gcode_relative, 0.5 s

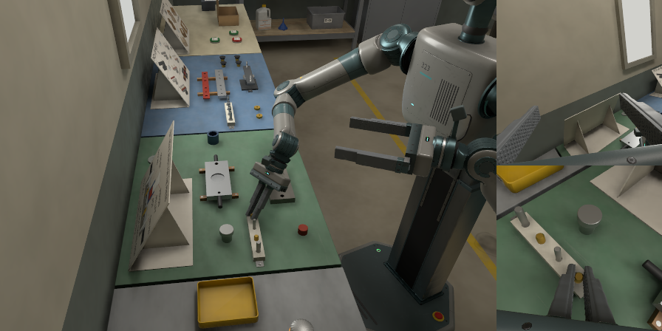R 667 -119 889, 55 22 -81, 36 -93 0, 14. L 585 186 1362, 66 -74 -7, -75 -66 -5, 128. Base. Camera 1071 744 1829, -33 -72 -61, -91 41 0

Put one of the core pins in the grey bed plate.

T1 G91 G1 X-9.8 Y-10.2 Z41.1 A0.0 B0.0 C0.0 S0.0
